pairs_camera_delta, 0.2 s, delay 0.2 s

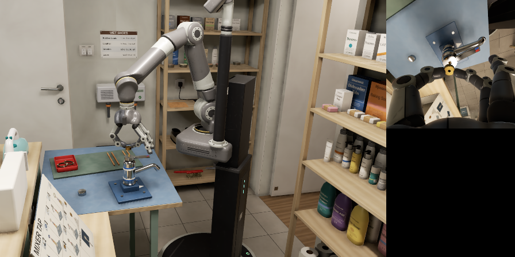R -279 79 1604, -1 95 32, 100 3 -6, 16, tips 0 -24 159, 30 95 176, 0 16 161, -30 95 176. Base. Camera 834, 5 -94 -33

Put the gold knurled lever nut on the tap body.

position x=+2 y=+10 z=+3 rotation rx=+0.0 ry=+0.1 rz=+0.0 grip=-14 thumb thumb_x=+0 thumb_y=+5 thumb_z=-3 index index_x=+0 index_y=+0 index_z=+0 middle middle_x=+0 middle_y=-8 middle_z=-4 ring ring_x=+0 ring_y=+0 ring_z=+0 | base forward=+0 left=+0 turn_left=+0.0
